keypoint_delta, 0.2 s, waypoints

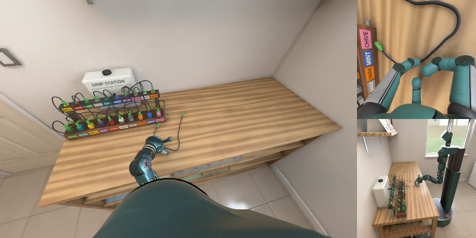R -112 630 331, 11 85 52, -16 53 -83, 10, tips 0 1 152, 17 10 112, -17 10 112. Base. Camera 645, 0 77 64, 100 0 0

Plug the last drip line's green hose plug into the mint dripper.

R466501492484498504489502496t500501500i500500500m501500501
